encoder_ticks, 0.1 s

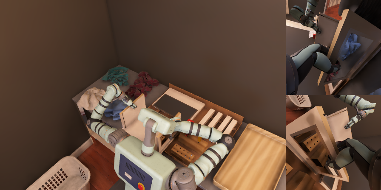R joints 110 41 -58 130 96 -86 44, 393 71 190, 41 0 -91, -1 100 0, 24, tips 12 20 103, 18 56 105, 2 57 104. L joints 8 70 51 119 157 -119 -25, 393 392 188, 42 0 -91, -1 100 0, 23, tips 13 -21 104, 18 -57 105, 3 -56 105. Torso joints 110. Base. Camera -336 -485 1373, 50 52 -69, 65 -75 -9
3296,2515,1388,3526,3142,1066,2551,24,12,20,103,18,56,105,2,57,104,2142,2850,2628,3400,3832,689,1759,23,13,-21,104,18,-57,105,3,-56,105,110,0,0,2048

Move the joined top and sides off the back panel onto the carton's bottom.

3296,2516,1388,3526,3143,1066,2551,42,13,12,104,18,66,105,3,66,105,2141,2850,2629,3400,3833,689,1760,42,13,-11,104,18,-66,105,3,-65,105,110,0,0,2048
